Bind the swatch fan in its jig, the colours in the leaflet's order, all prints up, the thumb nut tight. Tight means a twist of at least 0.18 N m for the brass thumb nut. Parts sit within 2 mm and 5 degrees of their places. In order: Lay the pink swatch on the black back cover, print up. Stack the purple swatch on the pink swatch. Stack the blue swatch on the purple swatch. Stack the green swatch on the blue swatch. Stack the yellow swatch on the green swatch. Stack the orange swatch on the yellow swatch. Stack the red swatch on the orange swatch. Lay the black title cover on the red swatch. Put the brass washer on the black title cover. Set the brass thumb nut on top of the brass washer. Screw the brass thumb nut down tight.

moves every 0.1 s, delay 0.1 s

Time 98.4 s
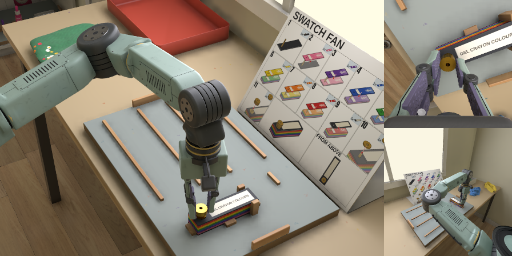C540 R512707441500600500599500490024e460664513

R500501500500558500500e499497500
R500501500500558500500
R500501500500558500500
R500501500500557500500e499497500
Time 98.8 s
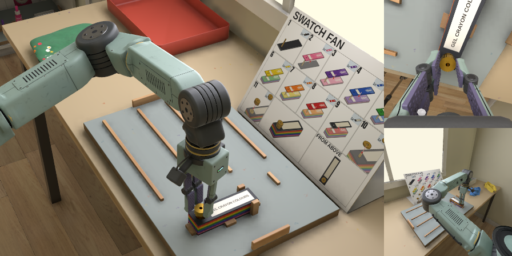C540 R512708441500600500560500420024e460665513

R500501500500559500500
R500501500500558500500
R500501500500557500500
R500501500500554500510
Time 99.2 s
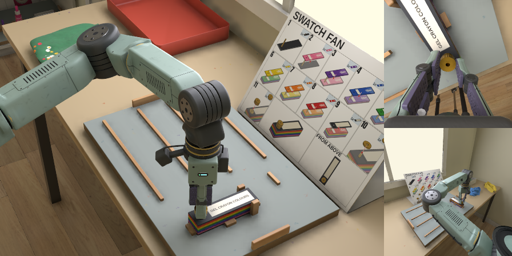C540 R512708441500600500481500402024e460666513

R500501499500536500507
hold
R500500500500502500500
R500499500500496500500
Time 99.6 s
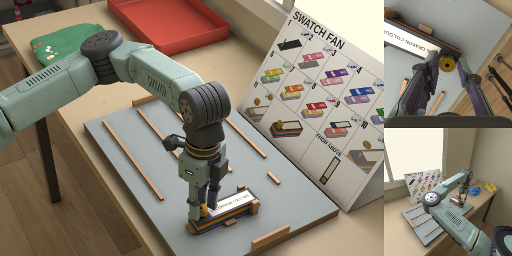C540 R512708441500600500443500418031e461668512

R500500500500477500500
R501500500500456500500
R500500500500445500500
R500500500500442499500
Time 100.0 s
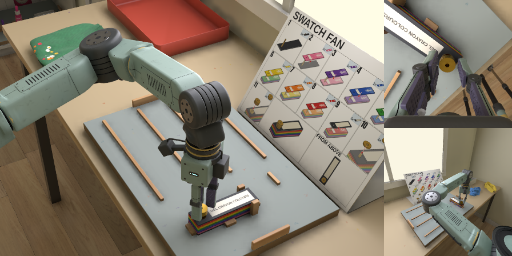C540 R512708441500600500480500402031e460665513

R500501500500441499500
R501500500500441500500
R501500500499442500500
R500500500499442500500e494483499
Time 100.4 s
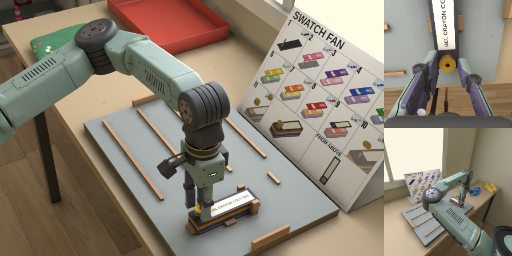C540 R512708441500600500551500414031e459661513

R500501501500441500500
R500500500500442500500
R500500500500441500500e499498500
R500501500500442500500
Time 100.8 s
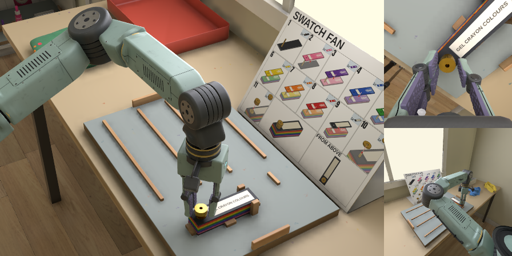C540 R512708441500600500598500480031e456654512

R501501500500443500500e500502501
R500500500500443500500e500501501
R500500500500441500500e499500501
R500501501500442500500e500502501
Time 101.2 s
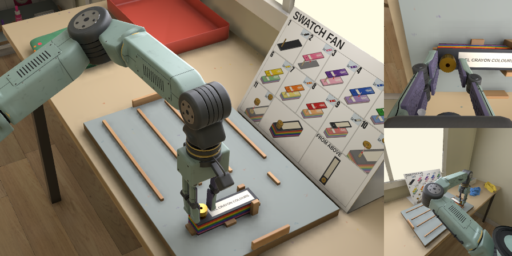C540 R512708441500600500574500567031e456654512

R500500501500442500500
R500500500500442500500e500500500
R500500500500443500500e500502501
R500501500500442500500e500501501
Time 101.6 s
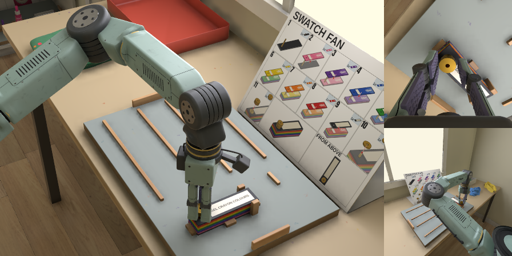C540 R512708441500600500499500600031e456655512

R499501500500443500500e500502501
R499500500500441500500
R500501500500442500500e501504501
R500500500500442500500e501502500
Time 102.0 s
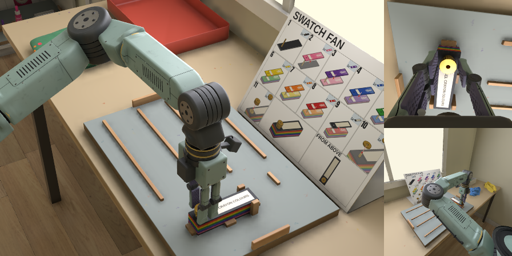C540 R512709441500600500426500568031e456654512

R500501499500441500500
R500500500500445500500
R500500500500466500500
R500500501500486500500
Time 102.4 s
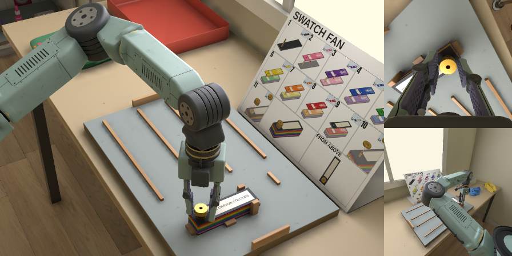C540 R512709441500600500400500495031e455651511

R500500500
R500500500500500500486
hold
hold
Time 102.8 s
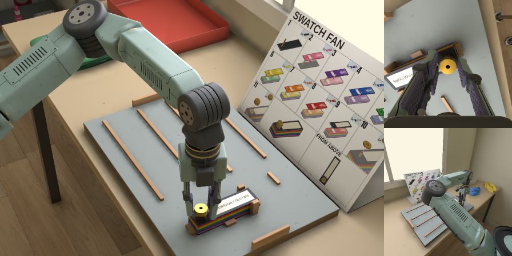C540 R512709441500600500401500490028e455650511

hold
hold
hold
hold
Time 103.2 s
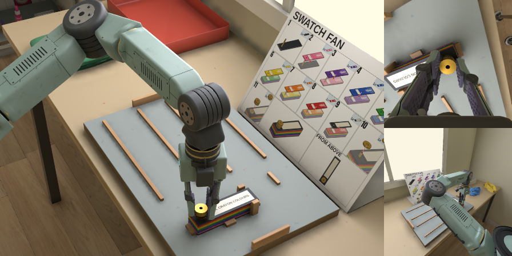C540 R512709441500600500400500490024e455650511

hold
R500500500500523500504
R500500500500547500500e506517504
R500500500500558500500
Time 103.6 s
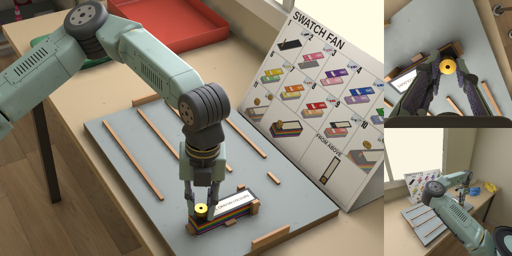C540 R512709441500600500402500522024e456654512

R500500500500558500500
R500500500500557500500
R500500500500557500500
R500500500500558500500
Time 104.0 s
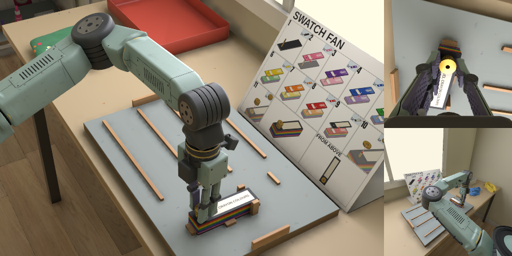C540 R512709441500600500450500586024e458660513

R500500499500559500500e506517500
R500500499500558500500
R501500500500558500500e503506499
R501500500500558500500e499497500
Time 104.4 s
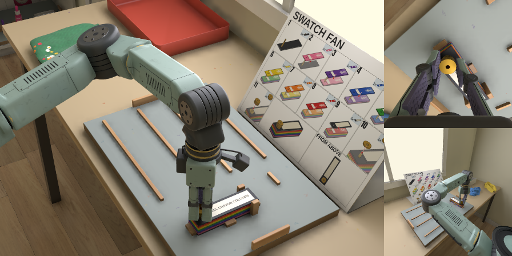C540 R512709441500600500531500595024e460665513

R500500500500558500500
R500500500500558500500e501503500
R500500500500557500500e499496500
R500500499500559500500
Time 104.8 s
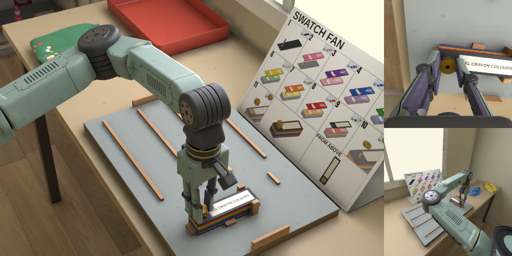C540 R512709441500600500591500542024e460665513

R500500499500559500500e501503500
R500500500500558500500e499496500
R500500500500558500500
R500500500500558500500
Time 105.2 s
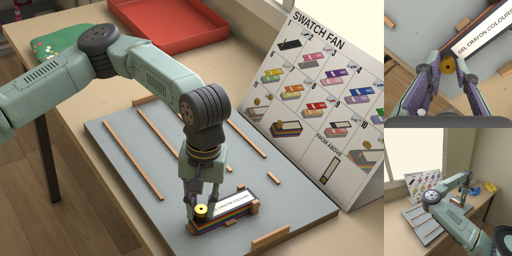C540 R512709441500600500591500460024e460664513

R500500500500557500500e499498500
R500500500500558500500
R500500500500559500500e500503501
R499500500500558500500e500500500
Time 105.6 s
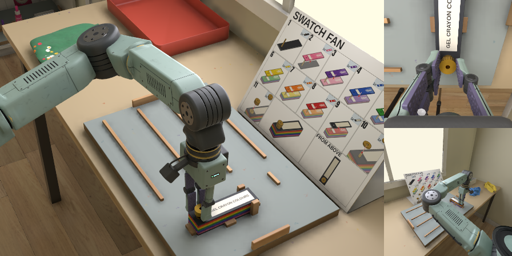C540 R512709441500600500532500405024e460666513

R499500500500558500500e498496501
R500500500500559500500
R500500500500554500510
R500500500500535500507
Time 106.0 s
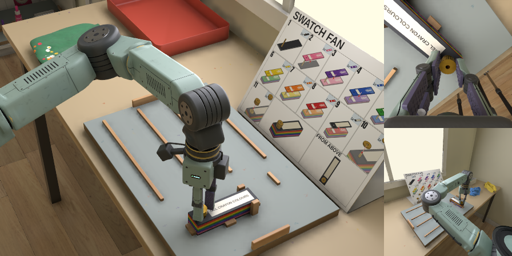C540 R512709441500600500453500412024e460666513

hold
R500500500500502500500
R500500500500496500500
R500500500500477500500
